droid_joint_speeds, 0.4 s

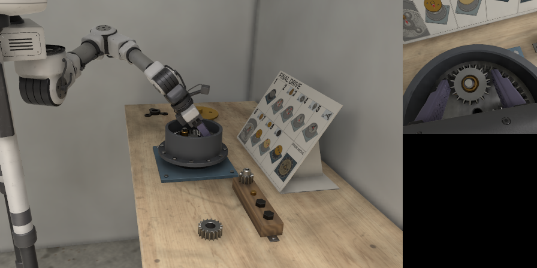R joints -49 104 94 134 121 65 -78, 696 -147 101, 58 -19 -79, -31 -95 0, 64. Torso joints 640. Base. Camera 67 -1140 574, 48 79 -37, 86 -51 4

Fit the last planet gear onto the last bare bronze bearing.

[-0.04, 0.09, -0.18, -0.01, -0.22, 0.03, 0.08, 0.41, 0.000, 0.000, 0.000, 0.000]
